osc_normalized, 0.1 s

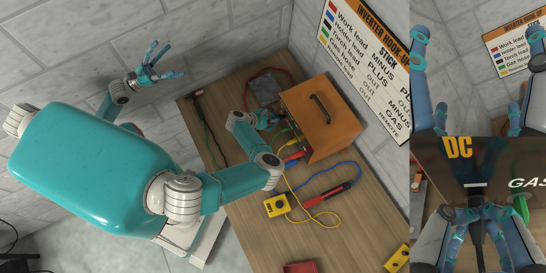R 521 -347 75, 59 -56 -58, -78 -23 -58, 11, tips 0 -4 119, 5 0 121, 0 20 122, -21 0 122. L 407 -8 481, 68 -66 30, -73 -61 31, 126, tips 0 73 123, 73 0 123, 0 -73 123, -73 0 123. Base. Camera -10 -503 1291, 25 30 -92, 45 -88 -17

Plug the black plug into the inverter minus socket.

[-0.015, 0.011, -0.001, 0.000, 0.000, 0.000, 0.81, 0.000, -0.103, 0.040, 0.144, 0.000, 0.068, 0.000, 0.113, 0.056, -0.113, 0.000, 0.059, 0.000, 0.000, 0.000, 0.000, 0.000, 0.000, -1.00, 0.000, 0.000, 0.000, 0.000, 0.000, 0.000, 0.000, 0.000, 0.000, 0.000, 0.000, 0.000, 0.000, 0.000, 0.000]
